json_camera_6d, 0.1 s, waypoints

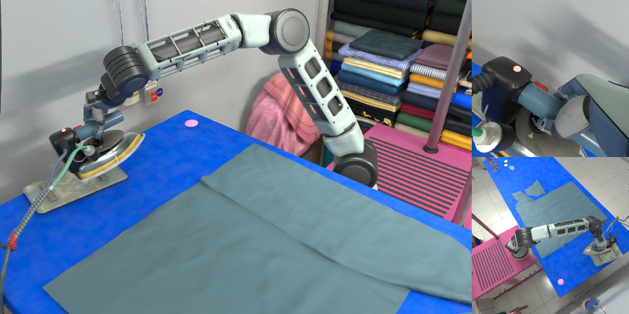R -350 -60 1114, -14 90 42, -71 -38 58, 11, tips 14 29 103, 16 56 105, 4 49 104, -10 47 101, -23 52 92. Camera 742, 0 -83 -56
{"arm": {"position": [-0.350, -0.060, 1.114], "rotation": [-0.686, 0.221, -0.693, -0.714, -0.385, 0.585], "gripper": 0.011, "thumb": [0.014, 0.029, 0.103], "index": [0.016, 0.056, 0.105], "middle": [0.004, 0.049, 0.104], "ring": [-0.010, 0.047, 0.101], "little": [-0.023, 0.052, 0.092]}}

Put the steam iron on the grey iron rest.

{"arm": {"position": [-0.417, -0.050, 1.115], "rotation": [-0.700, 0.205, -0.684, -0.699, -0.397, 0.595], "gripper": 0.000, "thumb": [0.017, 0.061, 0.085], "index": [0.017, 0.036, 0.097], "middle": [0.004, 0.040, 0.100], "ring": [-0.010, 0.044, 0.100], "little": [-0.023, 0.050, 0.091]}}
